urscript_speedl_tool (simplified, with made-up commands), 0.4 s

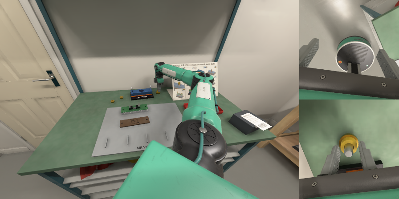R 84 466 806, 0 100 0, 22 -1 -98, 35. L -634 183 59, 0 100 0, 53 0 85, 110. Base. Head -58 36. Camera 509, 0 59 81, 100 0 0

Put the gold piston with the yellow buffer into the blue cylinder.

right: speedl(in_tool([0.000, -0.001, 0.002, 0.01, 0.00, 0.00]), a=5)
right: rq_move(254)
left: speedl(in_tool([0.000, 0.000, 0.000, 0.00, 0.00, 0.00]), a=5)
left: rq_move(0)
set_base([0.000, 0.000, 0.000])
set_head([0.00, 0.00])
